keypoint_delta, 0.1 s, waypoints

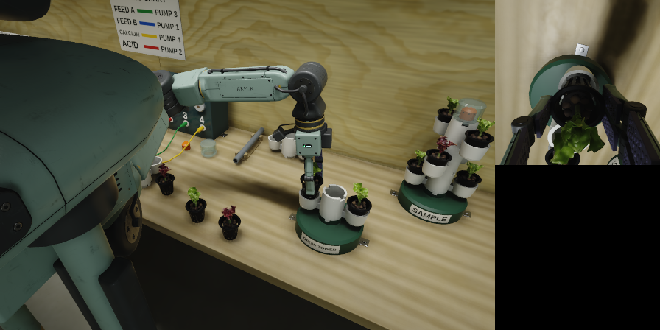R 155 462 599, 14 99 -4, 29 0 96, 55. Base. Camera 606, 0 57 82, 100 1 0

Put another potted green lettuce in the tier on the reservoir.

R499512500503500505501500496 B500500500
